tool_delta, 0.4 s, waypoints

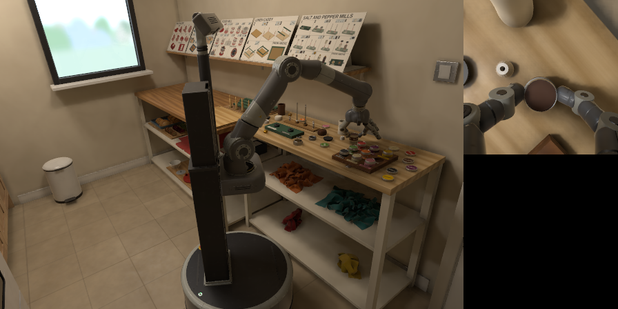R 598 631 1506, 10 92 37, 98 -3 -20, 36, tips 0 -31 175, 30 114 166, 0 28 177, -30 114 165. Base. Camera 675, -3 42 91, 100 8 0

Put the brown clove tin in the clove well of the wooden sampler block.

R487510449500501500485t500526491i500487508m500462484r500487508 B500500501
